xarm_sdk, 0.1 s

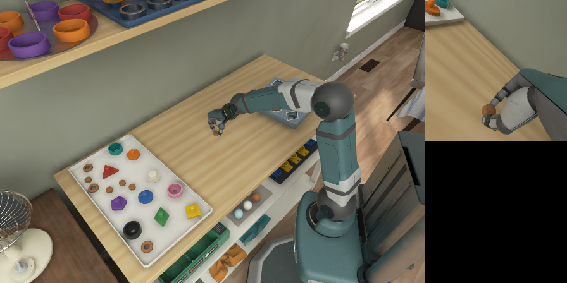R 507 -298 63, 1 0 -100, 81 -58 0, 10, tips 15 27 124, 16 61 125, 7 44 65. Base. Camera 315 545 898, 17 -67 -72, -97 -22 -2
arm.set_servo_cartesian([507.3, -298.4, 62.6, 179.7, -0.3, 54.3])
arm.set_gripper_position(91)
arm.move_thumb(15.4, 27.3, 124.0)
arm.move_index(15.7, 61.2, 124.9)
arm.move_middle(6.7, 43.9, 65.4)
base.move(0.0, 0.0, 0.0)

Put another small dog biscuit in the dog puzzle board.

arm.set_servo_cartesian([460.0, -333.0, 65.4, 180.0, 0.1, 48.6])
arm.set_gripper_position(0)
arm.move_thumb(15.2, 33.6, 122.3)
arm.move_index(16.5, 56.4, 123.7)
arm.move_middle(6.6, 43.9, 65.3)
base.move(0.3, 0.0, 0.0)
